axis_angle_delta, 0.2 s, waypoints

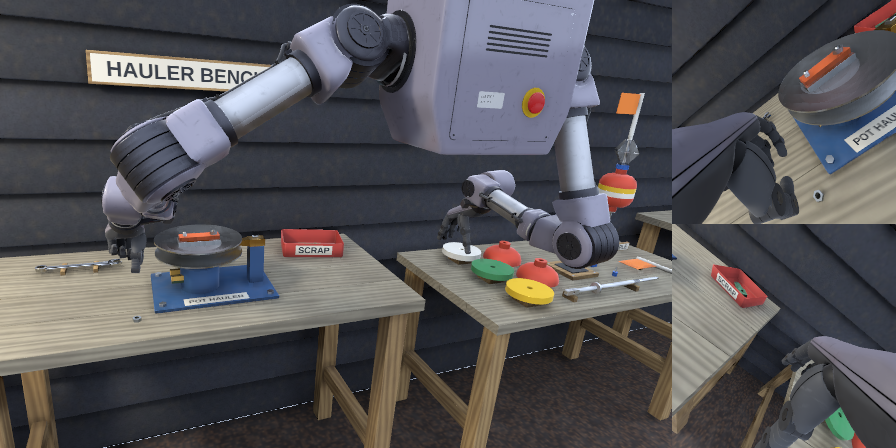R 330 -290 143, 0 0 -100, 100 0 0, 96, tips 15 -12 123, 26 105 124, 5 106 125, -16 106 122, -40 102 103. L 380 553 127, 0 0 -100, -100 -1 0, 14, tips 15 -26 109, 23 -67 110, 5 -43 74, -11 -40 66, -27 -38 59. Base. Camera -671 552 580, 86 -40 -31, -39 -92 8

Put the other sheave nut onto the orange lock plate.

right position: 0.0 0.0 0.0; thumb: 0.0 0.0 0.0
left position: -0.5 0.9 -5.3; rotation: 0.10 -0.14 -0.99 3.0; gripper: 1.4; thumb: 0.0 0.0 0.0; index: 0.0 0.0 0.0; middle: 0.0 0.0 0.0; ring: 0.0 0.0 0.0; little: 0.0 0.0 0.0
base: 0.0 0.0 0.0
